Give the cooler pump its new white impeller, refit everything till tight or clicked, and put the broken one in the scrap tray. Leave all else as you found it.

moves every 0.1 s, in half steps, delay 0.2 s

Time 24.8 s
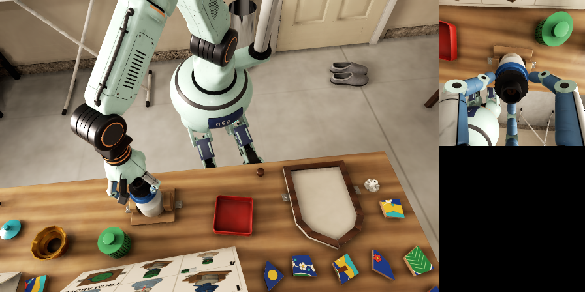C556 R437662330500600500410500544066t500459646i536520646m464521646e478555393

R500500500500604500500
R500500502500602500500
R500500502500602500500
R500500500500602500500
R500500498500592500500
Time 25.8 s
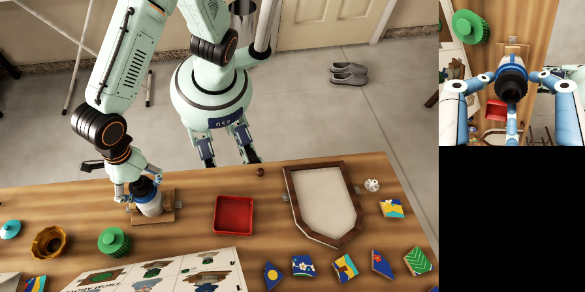C556 R437662331500600500538500592066t500459646i536520646m464521646e478555393

hold
R500502500
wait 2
Rm501500500
Rt500504500i496498500m504498500
hold
Rt500504500m504497500
Rt500504500i497498500m504497500
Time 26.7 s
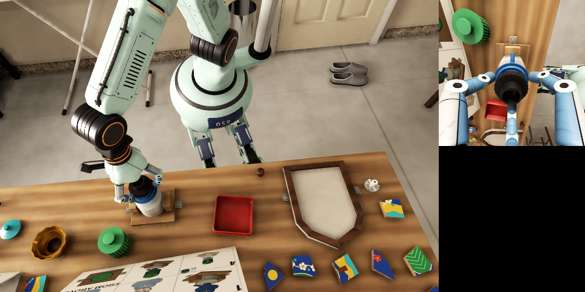C556 R437662331500600500538500592063t500461646i534519646m466520647e478555393

Rt500504500i497498500m504497500
Rt500499500i497498500m500501500
Ri497498501m499500500
Rt500501500i500500501m502499499
Rt500517495i482490493m521488492
Rt500530488i467481481m536480481
Rt500536482i459477471m543475471
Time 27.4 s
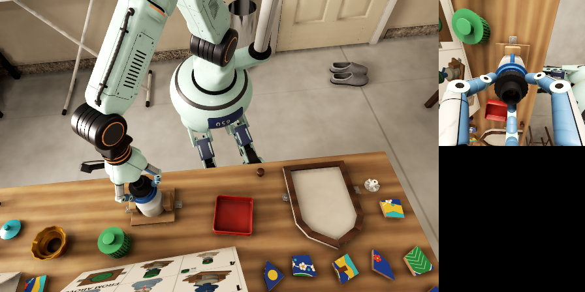C556 R437662331500600500538500592056t500463646i530517647m468518647e478555393

Rt500535483i460477472
R500498500500474500500i460478473
R500498500500432500500m541474472
R500498500500406500500
R502498500500398500500
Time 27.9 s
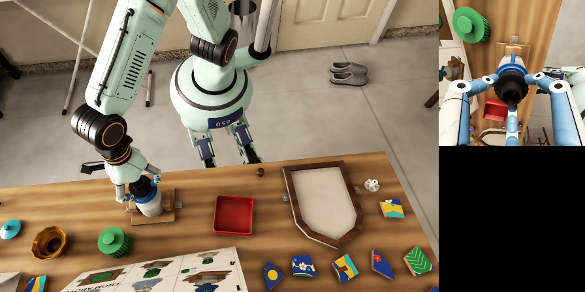C556 R437662330500600500530500595050t500467645i528516645m472518646e478555393

R502498502500398500500
R500498502500396500500
R500498502500398500500
R502498502500398500500
R502498502498398500500
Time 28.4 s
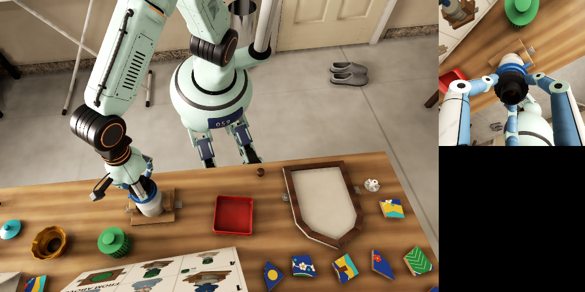C556 R437662330500600500441500581050t500466645i528515645m472518646e478555393

R500498502498398500500
R500498504500396500500
R500498504500398500500
R500498504500398500500m539473472
R500498504500398500500
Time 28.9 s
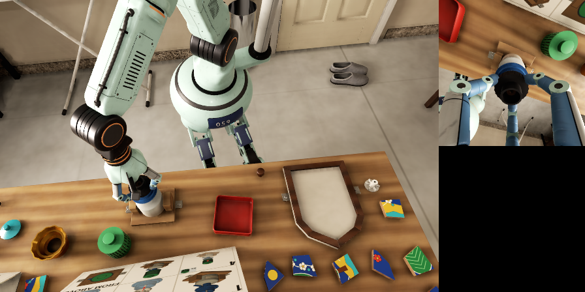C556 R437662330500600500400500506050t500467645i528515645m472518646e478555393

R500498504500398500500
R498498504498398500500
R498498504498396500500
R498498502500398500500
R498498502500398500500
